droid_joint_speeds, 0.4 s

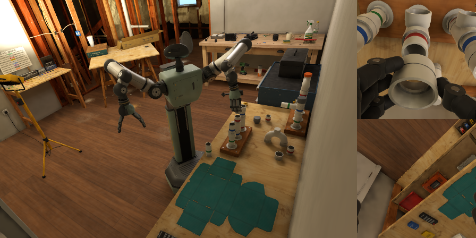R joints 11 136 -1 108 -74 42 31, 404 -499 400, 16 -1 -99, 14 99 1, 126, tips 0 -75 145, 23 74 147, 0 74 147, -23 74 147. L joints 144 40 -123 126 -76 22 112, 466 232 296, 20 11 -97, -57 82 -2, 44, tips 0 29 144, 23 -23 146, 0 -33 147, -23 -26 146. Torso joints 710. Base. Camera 1491 -581 1102, -79 28 -55, 41 90 -13

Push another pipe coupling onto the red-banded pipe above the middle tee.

[0.02, -0.01, -0.01, 0.01, 0.00, 0.00, -0.01, 0.00, 0.000, 0.000, 0.000, 0.000, 0.000, 0.000, 0.000, 0.000, 0.000, 0.000, 0.000, 0.000, -0.09, -0.02, 0.01, 0.07, 0.05, -0.11, 0.11, 0.77, 0.000, 0.000, 0.000, 0.000, 0.000, 0.000, 0.000, 0.000, 0.000, 0.000, 0.000, 0.000, 0.001, 0.000, 0.000, 0.000]
